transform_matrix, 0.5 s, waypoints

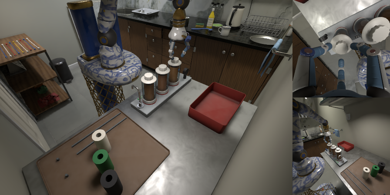R 414 191 225, 0 1 -100, -81 -58 -1, 54, tips 0 -35 147, 30 18 147, -30 18 147. Base. Camera 818 -453 582, -53 52 -67, 73 69 -4
matrix: 0.584 -0.812 0.001 0.414 -0.812 -0.583 0.012 0.191 -0.009 -0.008 -1.000 0.225; gripper: 0.054; thumb: 0.000 -0.035 0.147; index: 0.030 0.018 0.147; middle: -0.030 0.018 0.147
base: 0.000 0.000 0.000

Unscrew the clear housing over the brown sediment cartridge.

matrix: 0.562 -0.827 0.002 0.415 -0.827 -0.562 0.011 0.190 -0.009 -0.008 -1.000 0.199; gripper: 0.055; index: 0.031 0.018 0.147; middle: -0.031 0.018 0.147
